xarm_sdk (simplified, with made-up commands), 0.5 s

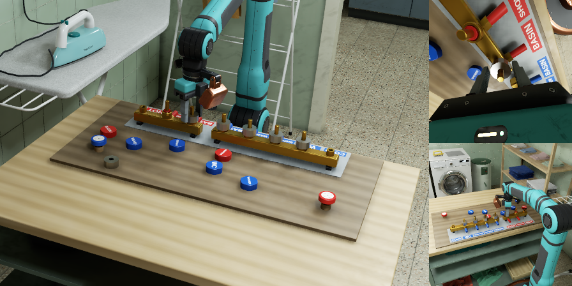R 588 65 82, 0 0 -100, -97 22 0, 49. Base. Camera 2171 1005 1004, -77 -42 -48, -50 86 6
arm.set_servo_cartesian([587.7, 65.2, 81.6, -179.9, -0.3, -103.0])
arm.set_gripper_position(380)
base.move(0.0, 0.0, 0.0)

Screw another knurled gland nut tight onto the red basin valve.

arm.set_servo_cartesian([588.3, 65.4, 81.6, -180.0, -0.2, -100.9])
arm.set_gripper_position(41)
base.move(-0.1, 0.1, 0.0)
